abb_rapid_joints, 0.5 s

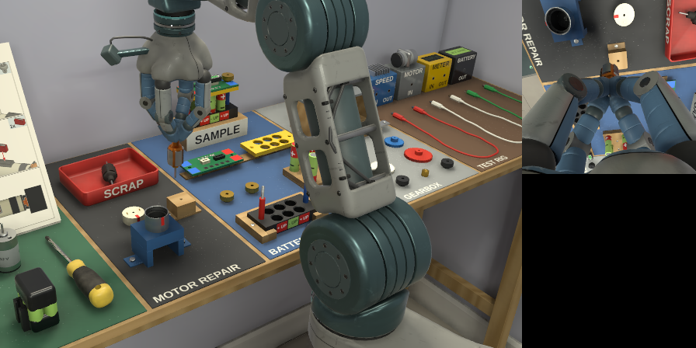R joints -7 12 20 75 -1 85 55, 637 -12 171, 1 0 -100, 53 -85 0, 0, tips 0 -7 158, 8 0 157, 0 9 158, -8 0 158. Torso joints 477. Base. Camera -145 540 639, 63 -60 -49, -67 -74 5
MoveAbsJ [-6.9,11.7,20.0,74.9,-1.4,84.8,54.9], vmax, fine, tool0;
g_MoveTo 0.0;
Set_thumb [0.0,-7.2,158.1];
Set_index [8.5,0.0,157.3];
Set_middle [0.0,9.2,158.4];
Set_ring [-8.4,0.0,157.7];
Set_torso [477.4];
Set_base [0.0,0.0,0.0];

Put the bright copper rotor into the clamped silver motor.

MoveAbsJ [-14.6,11.7,8.5,92.1,-0.7,79.3,61.8], vmax, fine, tool0;
Set_thumb [0.0,6.6,150.2];
Set_index [-8.0,0.0,147.2];
Set_middle [0.0,-12.3,145.4];
Set_ring [9.7,0.0,146.7];
